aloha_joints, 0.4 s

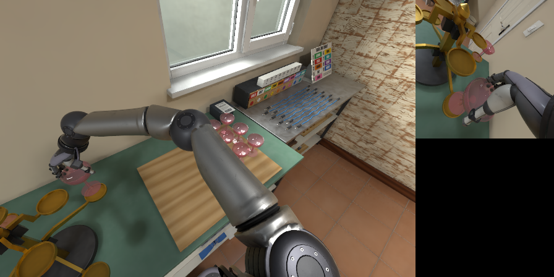R joints 104 9 71 61 -57 -47 -19, 589 118 246, -2 1 -100, 47 88 0, 78, tips 13 -9 104, 17 83 106, 4 80 105, -10 77 103. Torso joints 802. Base. Head -37 46. Camera 117 -48 696, 56 -42 -72, -60 -80 0
[1.813, 0.154, 1.233, 1.066, -0.994, -0.820, -0.327, 0.97, 0.013, -0.009, 0.104, 0.017, 0.083, 0.106, 0.004, 0.080, 0.105, -0.010, 0.077, 0.103, 0.802, 0.000, 0.000, 0.000, -0.641, 0.802]

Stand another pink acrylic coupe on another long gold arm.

[1.800, 0.130, 1.241, 1.028, -0.986, -0.824, -0.351, 0.78, 0.012, 0.004, 0.107, 0.018, 0.077, 0.107, 0.003, 0.072, 0.105, -0.010, 0.075, 0.102, 0.802, 0.000, 0.000, 0.000, -0.640, 0.802]
